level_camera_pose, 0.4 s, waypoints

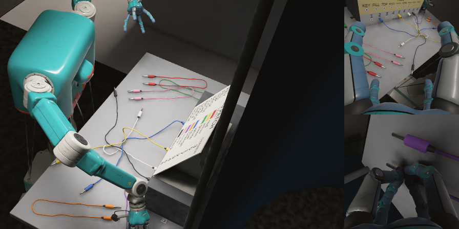R 70 1478 669, 16 79 -59, 55 43 72, 9, tips 0 -6 119, 16 0 123, 0 17 123, -5 0 118. L -4 1215 1642, 27 39 -88, -32 -83 -46, 126, tips 0 73 123, 73 0 123, 0 -73 123, -73 0 123. Base. Camera 1513, 10 74 66, 99 -13 0
R517870417516579441555543572009t500500500i500500500m500500500r500500500 L499804660527539412468417454126t500500500i500500500m500500500r500500500 B500500500

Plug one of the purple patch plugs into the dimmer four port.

R509838436520579442551543575000t500508495i474500484m500474484r514500491 L499804661527539412468417454126
